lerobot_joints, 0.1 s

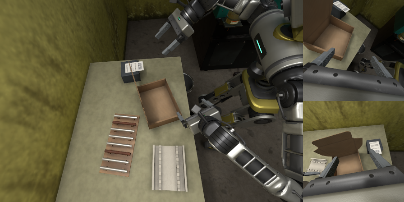R joints 103 22 -73 107 -117 86 64, 495 12 336, 70 26 -66, 34 -94 0, 94. L joints -7 67 17 128 -71 69 -24, 356 223 181, 28 -75 -60, -86 -48 19, 110. Torso joints 385. Base. Camera 463 485 723, 11 -47 -88, -99 -10 -7
{"right_j1.pos": 102.6, "right_j2.pos": 22.0, "right_j3.pos": -73.4, "right_j4.pos": 106.7, "right_j5.pos": -116.5, "right_j6.pos": 86.1, "right_j7.pos": 63.7, "right_grip.pos": 85, "left_j1.pos": -6.7, "left_j2.pos": 66.5, "left_j3.pos": 17.4, "left_j4.pos": 128.1, "left_j5.pos": -71.0, "left_j6.pos": 69.2, "left_j7.pos": -24.5, "left_grip.pos": 100, "t1.pos": 385.5, "forward.pos": 0.0, "left.pos": 0.0, "turn_left.pos": 0.0}

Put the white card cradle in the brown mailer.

{"right_j1.pos": 99.4, "right_j2.pos": 21.9, "right_j3.pos": -75.1, "right_j4.pos": 105.1, "right_j5.pos": -116.0, "right_j6.pos": 84.8, "right_j7.pos": 61.9, "right_grip.pos": 75, "left_j1.pos": -2.1, "left_j2.pos": 70.4, "left_j3.pos": 13.2, "left_j4.pos": 118.7, "left_j5.pos": -67.8, "left_j6.pos": 75.7, "left_j7.pos": -35.8, "left_grip.pos": 93, "t1.pos": 385.4, "forward.pos": -0.1, "left.pos": 0.1, "turn_left.pos": 0.0}
